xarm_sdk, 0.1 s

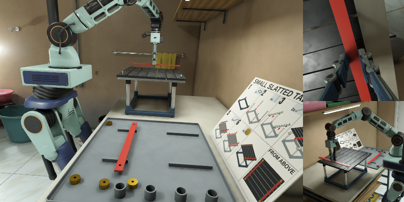R 448 401 264, 0 0 -100, 2 100 0, 23. Base. Camera 474 -890 362, -2 96 -28, 100 4 5
arm.set_servo_cartesian([448.2, 400.7, 264.4, 179.9, 0.2, 179.0])
arm.set_gripper_position(142)
base.move(0.0, 0.0, 0.0)

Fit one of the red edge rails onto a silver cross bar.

arm.set_servo_cartesian([447.5, 399.8, 259.9, 180.2, 0.1, 179.2])
arm.set_gripper_position(76)
base.move(0.0, -0.2, 0.0)
